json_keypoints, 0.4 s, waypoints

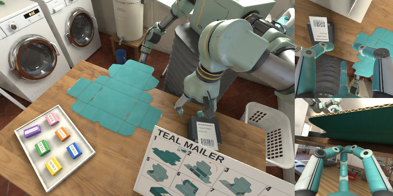R 406 -88 771, 22 80 57, 97 -10 -24, 5, tips 0 -11 147, 9 5 146, -9 5 146. L 410 354 1065, 0 0 -100, 100 8 0, 55, tips 0 36 147, 31 -18 147, -31 -18 147. Base. Camera 653 531 1466, -26 -53 -81, -92 38 5
{"right": {"points": [380.1, -183.0, 702.8, 394.1, -86.4, 773.7, 418.5, -88.8, 767.8], "thumb": [0.0, -11.2, 146.6], "index": [8.9, 5.2, 146.3], "middle": [-8.9, 5.2, 146.3]}, "left": {"points": [409.5, 353.9, 1185.0, 447.5, 356.5, 1065.2, 372.7, 350.8, 1064.8], "thumb": [0.0, 35.6, 146.6], "index": [30.7, -17.6, 146.7], "middle": [-30.8, -17.6, 146.7]}, "base": [0.0, 0.0, 0.000]}

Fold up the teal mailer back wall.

{"right": {"points": [380.3, -183.3, 702.8, 394.1, -86.6, 773.7, 418.8, -89.1, 767.6], "thumb": [0.0, -10.8, 146.0], "index": [9.6, 5.4, 146.5], "middle": [-9.6, 5.3, 146.5]}, "left": {"points": [458.4, 262.5, 1040.0, 495.7, 269.0, 920.1, 422.0, 255.4, 919.9], "thumb": [0.0, 36.4, 146.9], "index": [31.0, -17.6, 147.0], "middle": [-30.8, -17.6, 147.0]}, "base": [0.0, 0.2, 0.000]}
